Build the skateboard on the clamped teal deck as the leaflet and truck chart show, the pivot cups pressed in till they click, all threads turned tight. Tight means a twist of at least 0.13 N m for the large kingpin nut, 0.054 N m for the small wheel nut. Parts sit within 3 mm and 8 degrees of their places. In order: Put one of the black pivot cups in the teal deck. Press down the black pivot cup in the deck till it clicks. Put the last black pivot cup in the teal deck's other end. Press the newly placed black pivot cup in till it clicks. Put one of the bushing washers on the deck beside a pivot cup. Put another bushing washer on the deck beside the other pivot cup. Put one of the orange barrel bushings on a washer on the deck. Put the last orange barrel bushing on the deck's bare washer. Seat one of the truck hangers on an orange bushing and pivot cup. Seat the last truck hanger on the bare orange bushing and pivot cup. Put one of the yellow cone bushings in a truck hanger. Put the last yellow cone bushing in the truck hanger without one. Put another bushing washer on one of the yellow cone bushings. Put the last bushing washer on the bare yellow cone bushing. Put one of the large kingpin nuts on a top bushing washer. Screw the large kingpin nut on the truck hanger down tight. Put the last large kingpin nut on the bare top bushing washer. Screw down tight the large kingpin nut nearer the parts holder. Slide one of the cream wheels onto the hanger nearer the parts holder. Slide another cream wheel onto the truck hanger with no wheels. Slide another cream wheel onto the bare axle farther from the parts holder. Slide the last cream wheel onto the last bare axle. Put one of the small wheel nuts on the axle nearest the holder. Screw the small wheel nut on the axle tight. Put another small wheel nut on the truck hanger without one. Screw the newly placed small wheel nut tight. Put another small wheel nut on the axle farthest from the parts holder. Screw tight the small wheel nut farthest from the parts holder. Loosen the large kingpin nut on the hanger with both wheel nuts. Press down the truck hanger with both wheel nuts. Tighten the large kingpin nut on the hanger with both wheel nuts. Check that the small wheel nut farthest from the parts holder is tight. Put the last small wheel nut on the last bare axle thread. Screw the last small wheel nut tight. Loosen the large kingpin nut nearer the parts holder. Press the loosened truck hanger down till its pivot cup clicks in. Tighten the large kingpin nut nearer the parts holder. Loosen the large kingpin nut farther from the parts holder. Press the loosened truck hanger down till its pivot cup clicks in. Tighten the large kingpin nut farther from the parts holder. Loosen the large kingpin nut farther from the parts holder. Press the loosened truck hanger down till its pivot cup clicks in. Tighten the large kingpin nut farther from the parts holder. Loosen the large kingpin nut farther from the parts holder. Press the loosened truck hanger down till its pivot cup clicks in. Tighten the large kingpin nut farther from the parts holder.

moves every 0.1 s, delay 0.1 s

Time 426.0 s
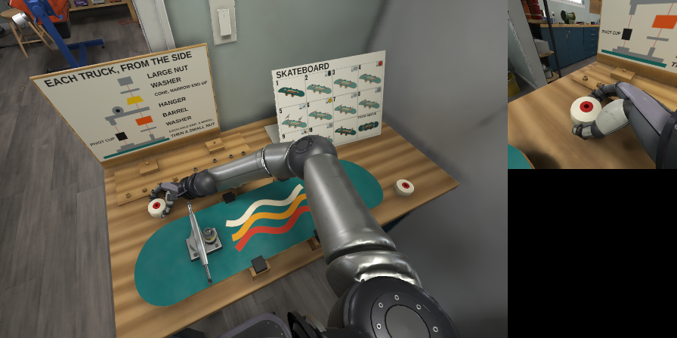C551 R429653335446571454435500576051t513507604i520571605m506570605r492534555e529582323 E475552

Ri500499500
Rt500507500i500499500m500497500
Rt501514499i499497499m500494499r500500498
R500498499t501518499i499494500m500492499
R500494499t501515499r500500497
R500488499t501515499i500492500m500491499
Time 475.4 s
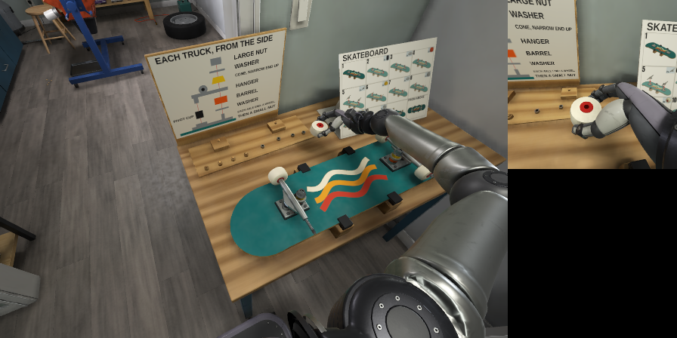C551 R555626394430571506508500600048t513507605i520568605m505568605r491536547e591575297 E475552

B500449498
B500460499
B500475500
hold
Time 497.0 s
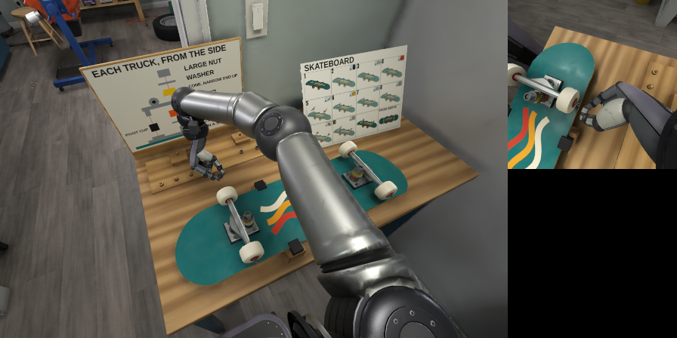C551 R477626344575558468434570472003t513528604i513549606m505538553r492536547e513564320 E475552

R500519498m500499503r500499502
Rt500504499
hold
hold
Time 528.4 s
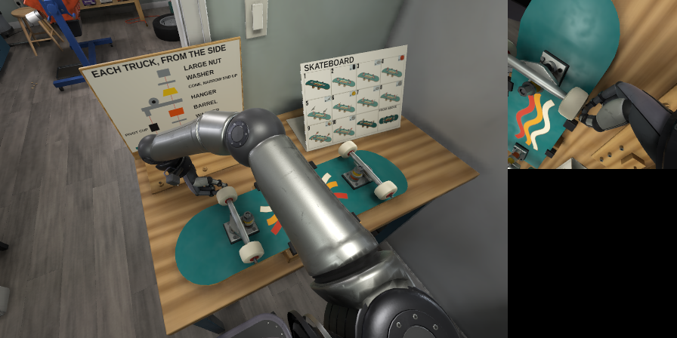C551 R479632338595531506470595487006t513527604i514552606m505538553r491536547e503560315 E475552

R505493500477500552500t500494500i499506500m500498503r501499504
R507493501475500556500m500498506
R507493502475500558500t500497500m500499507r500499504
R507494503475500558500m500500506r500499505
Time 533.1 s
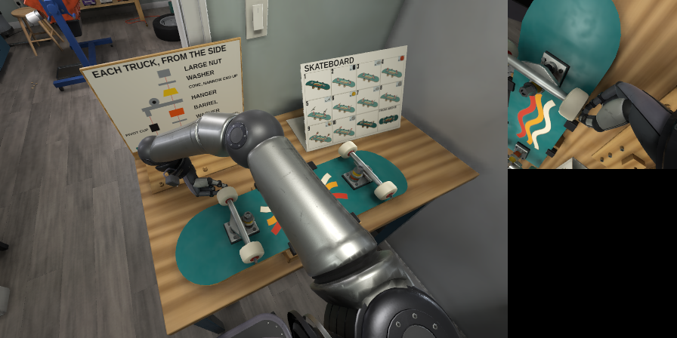C551 R479632338596529505472595487005t513526604i513550606m506538552r492536546e501561314 E475552

R504493500480500545500t500493500i499509499m500500502r500499502e576485523
R505492501475500557500t500496500m500499506r500499504e596497523
R507491502473500562500i500505500m500499504r500499504e601515517
R507492503472501564500m500500505r500499505e597532507
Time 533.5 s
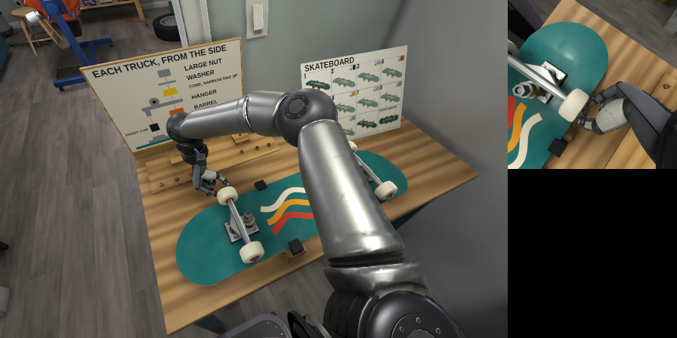C551 R479632338570571494431565468014t513521604i512558605m506537556r492535549e521556321 E475552

R508495503472501564500m500500505r500499505
R509497504472501564500
R510500505472501564500m499500502r500500503
R510502505472501564500m499500502
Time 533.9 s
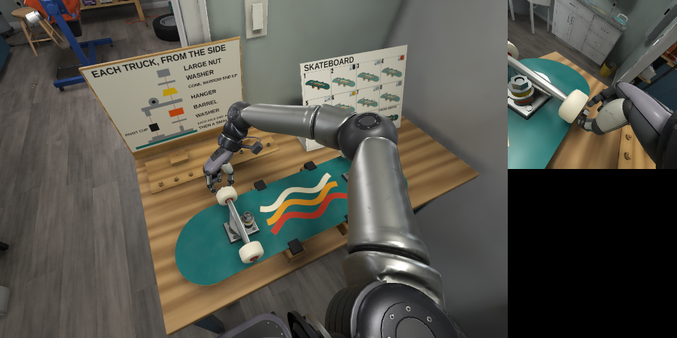C551 R480631338508593465410492458014t513521604i513558605m506537561r492534554e549569322 E475552

R509504504474502561500
R506504503481502545500m500500501
hold
R500501499496501510500
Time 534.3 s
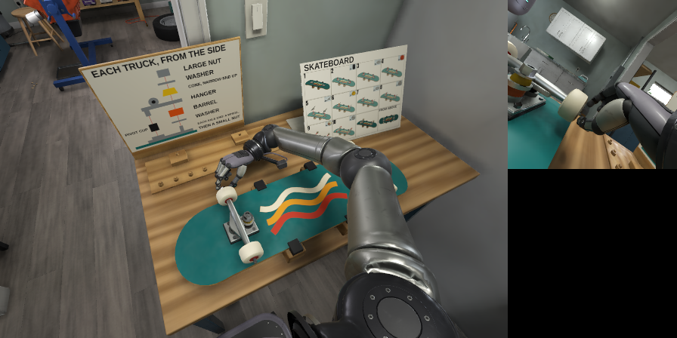C551 R481631339455568442434431470014t513521604i513558605m505536562r492534555e554587319 E475552

hold
hold
hold
hold
hold
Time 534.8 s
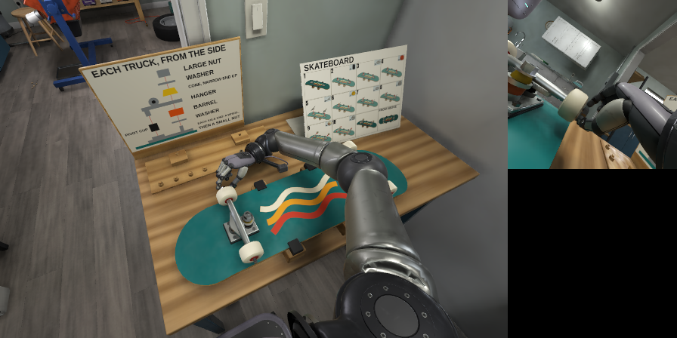C551 R481631339452565441437428472014t513521604i513558605m505536562r492534555e554590319 E475552

R499500499
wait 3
R499499498500500499500t500503500i500497500
R500499498501500499500t500504500i500496500
R500499499501500498500
R500499499501500498500t500504500i500496500
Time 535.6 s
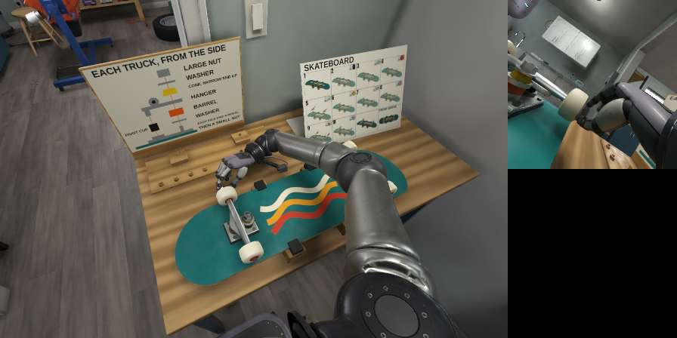C551 R481631339452565441436428472011t513523604i513556605m505536562r492534555e554590319 E475552

R499499499501500498500i500496500
R499499499501500498500t499503500i500496500
R499499499501500498500t499503500i500495500
R499499499502500496500t499504500i500495500
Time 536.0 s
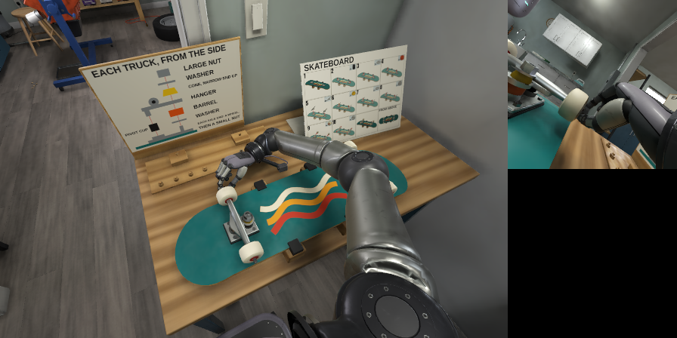C551 R481631339454567442435430471006t513526604i513552605m505536562r492534555e554589319 E475552

R498498498506500488500t500499500
R497497498510500477500t500503499i500497499
R496497497514500467500t501507498i502493497m500500498r500500498e505469504
R495497497517500462500t501512496i502490495m500500497
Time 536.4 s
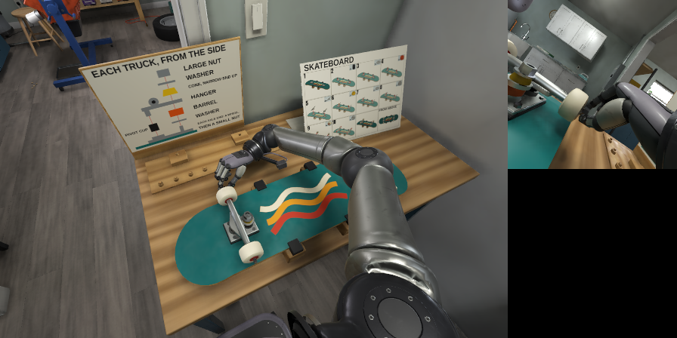C551 R480631339462575446427439467004t513526604i513550606m505536562r492534555e555585320 E475552

R495498497518500459500i502490496r500500497
R494498496519500459500i501489497m500500497
R494498496519500458500t501510497i501489497m500500497r500500498
R494499496519500458500r500500498
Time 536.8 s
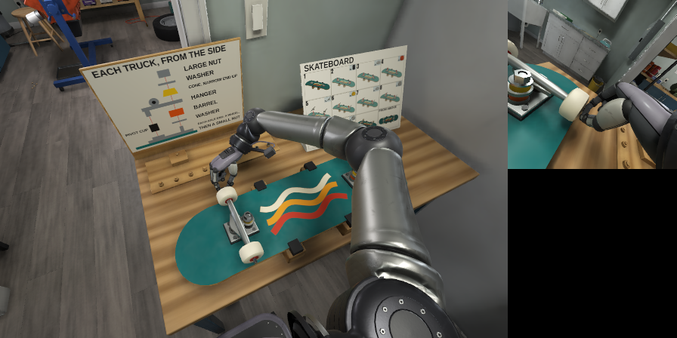C551 R480632338501593462410484459002t513529604i514550605m505537559r492534553e553573322 E475552

R494500497519500458500i502489496m500500497r500500498
R494501497519500458500e446470501
R494502497519500458500m500500498r500500498e441476497
R495503497519500458500m500500498r500500498e436483493
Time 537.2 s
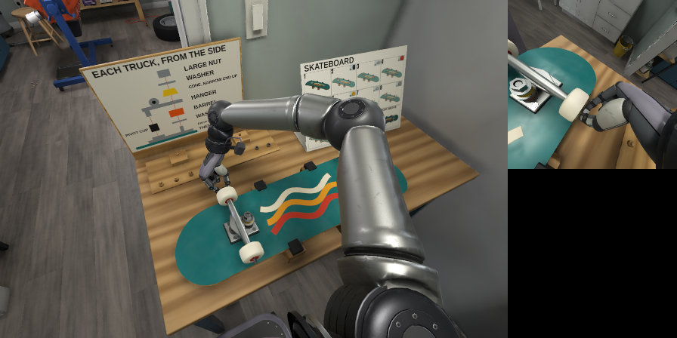C551 R480631338545587482415536461002t513528604i513549605m505537556r492534551e539561323 E475552

R495504497520500458500e431490489
R496505497520500458500e430500485
R497505498519500458500m500501498r500501499
R497505498518500461500
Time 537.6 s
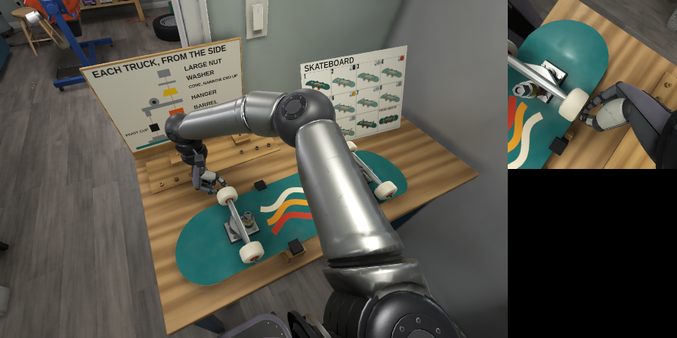C551 R480632338581558499444579474002t513528604i514549605m505537554r492534549e517557320 E475552

R498503498513500472500
hold
Rr500501499
hold
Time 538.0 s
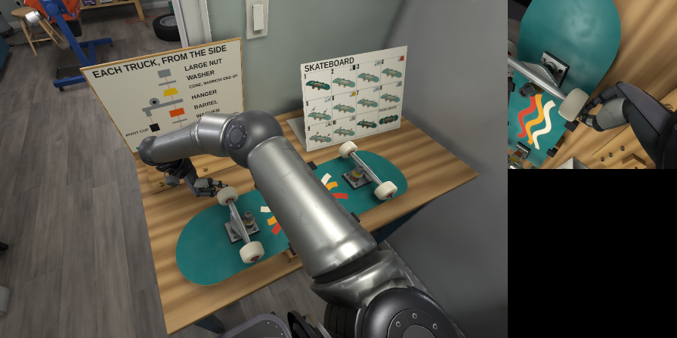C551 R480632338597525505475596489003t513528604i514549605m505538553r492535548e501562314 E475552

hold
R499499498499500501500t501508498i501492498
R499498498499500503500t500503499i500497499
R499498498497500507500t500499500i500501500
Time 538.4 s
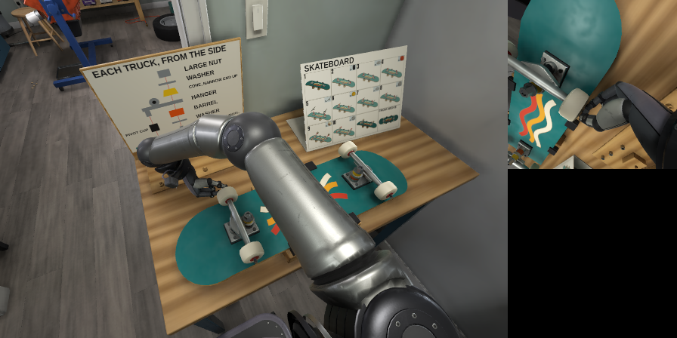C551 R479632338597525506476596489003t513528604i513549605m505538552r492536547e500562314 E475552

R500497499494500514500t500498500i500502500
R502495500487500529500t500497500i500503500
R503493501480500545500t501496500i500504500e576486523
R506491501475500557500t500494500i499507500m500499504r500499504
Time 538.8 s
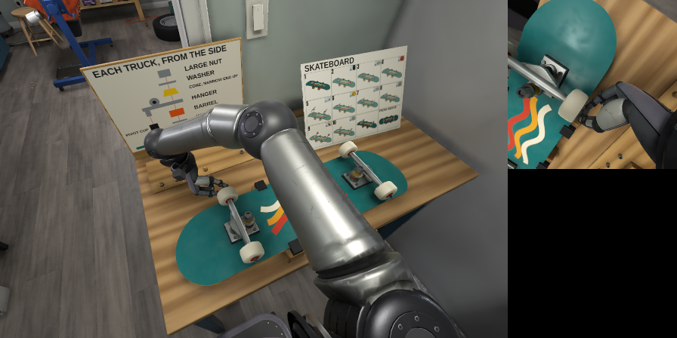C551 R480632338590544502457588480008t513524604i513551605m505538552r492536547e507558316 E475552

R507491502473500563500
R508492503472500565500t500498500m500499507r500500505
R508494503472501565500i500502500m500500504r500499505
R509497504472501565500
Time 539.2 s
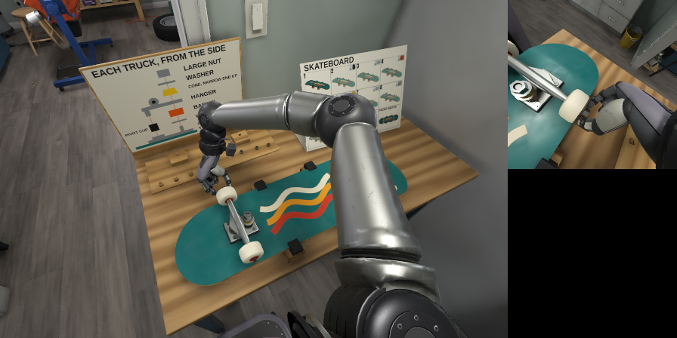C551 R479631337540589480414530460015t513520604i513558605m505536558r492535552e537560323 E475552

R510500505472501564500m500500502r500499503e546564490
R510502505472501565500m500500502e525567489
R509504505473502562500e504567489
R506504504481502545500m500500502
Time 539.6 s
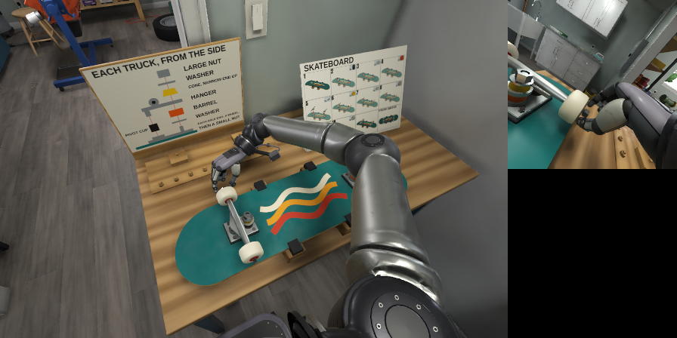C551 R480631338475583450420453463015t513520604i513558605m505536560r492534555e555579321 E475552

R503503501490502525500
hold
R500500498
hold
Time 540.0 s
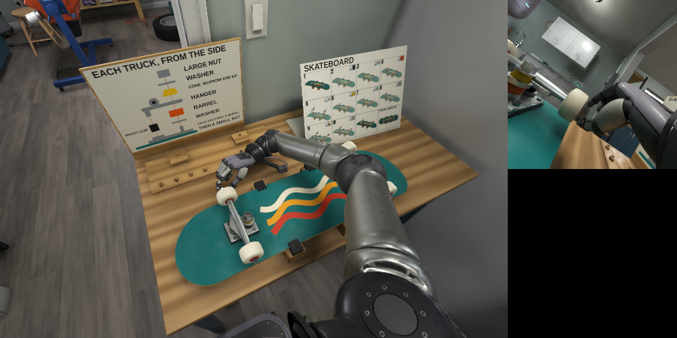C551 R481631338451564441438427472015t513520604i513558605m505536562r492534555e554591319 E475552

hold
Rt500505500i500495500
R500500499500500499500
R500499499501500498500i500494500
Rt499504500i500494500
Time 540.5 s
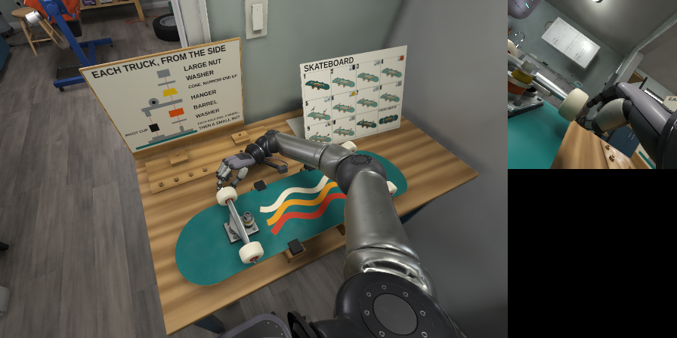C551 R481632339451564441438427472010t513523604i513555606m505536562r492534555e554591319 E475552

R499499499501500498500t500504500i501494500
R499500499501500498500t500504500i501494500
R499499499501500498500t500504500i500498500
R499499499502500496500t500503499i500495498
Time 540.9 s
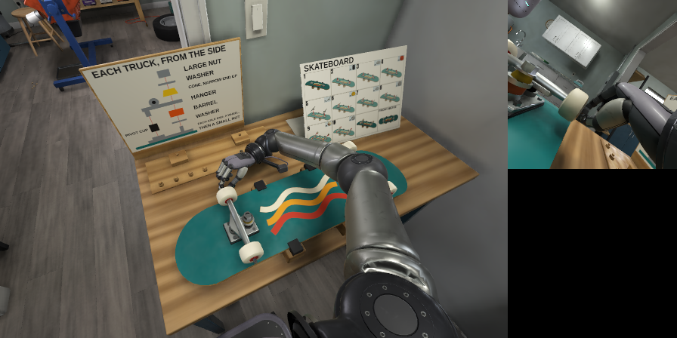C551 R481631339452566442436429471004t513527605i513550606m505536562r492534555e554591319 E475552

R499498498505500487500t500507498i501491497m500500499r500500499
R497497498510500477500t501511496i502487495m500500497r500500497
R496497497514500467500
R495497497517500462500i502486495m500500497
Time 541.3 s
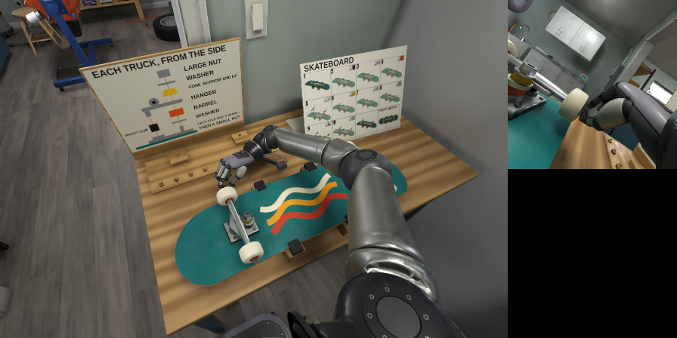C551 R481631339461574445428438468002t512528604i513549606m505537561r492534554e555587319 E475552

R495497497519500459500m500500497r500500498
R494498497519500458500r500500498
R494499496519500458500m500500497r500500498e474460506
R494500496519500458500e465463505
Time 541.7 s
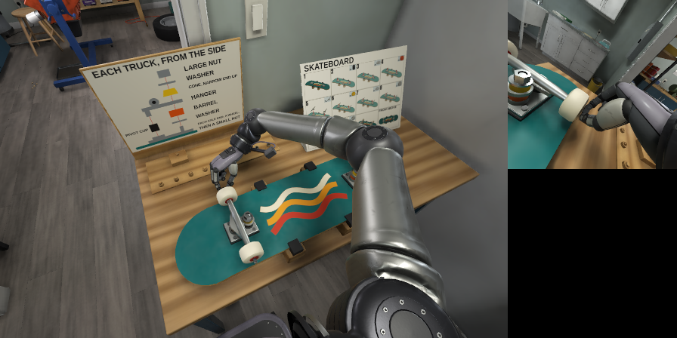C551 R480631338500593462410483460002t513528604i513549606m506537557r492534551e553573322 E475552

R494501497519500458500t501511497m500500497r500500498e454466504
R495501497519500457500e446468501
R495502497519500457500e439473497
R495503497520500457500i502488496m500501498r500501498e435481493
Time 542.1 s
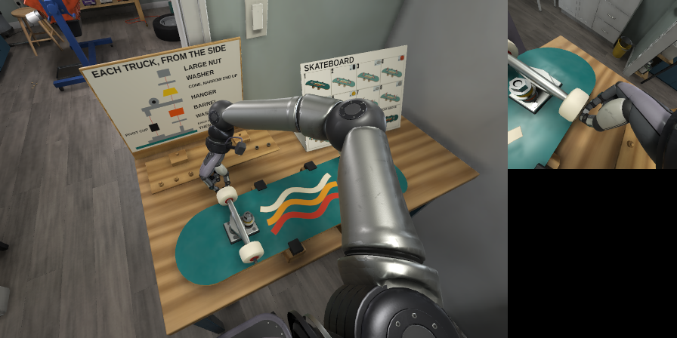C551 R480631338544588482415535461002t513528604i513548606m506537554r492534549e540561323 E475552

R496504497520500458500
R496505497519500458500
R497505498519500458500
R498505498518500460500r500501499
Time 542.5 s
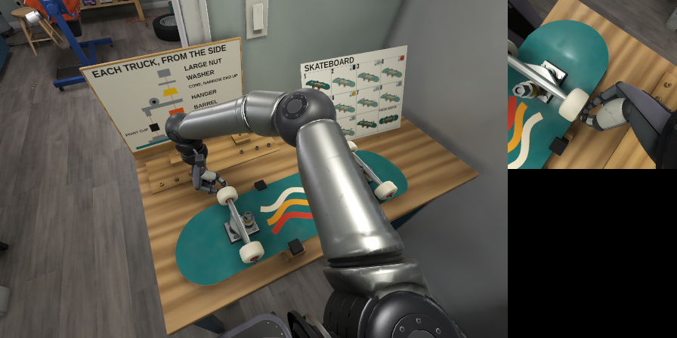C551 R480632338581558499443578474003t513528604i513549606m506538553r492535547e518556320 E475552

R498504498513499472500
R499501499507499485500
R500500499
R501499499501500499500
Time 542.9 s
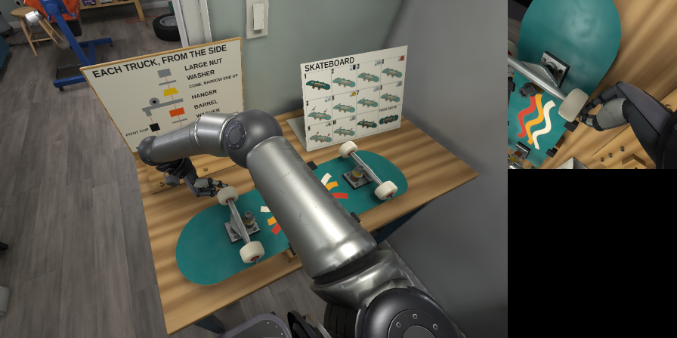C551 R480632338597525506476596489003t513527605i513548606m506538553r492536547e501561314 E475552

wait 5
R501499499
hold
hold
R500498499500500501500t501509497i502491497
R500498499499500503500t500503499i500497499
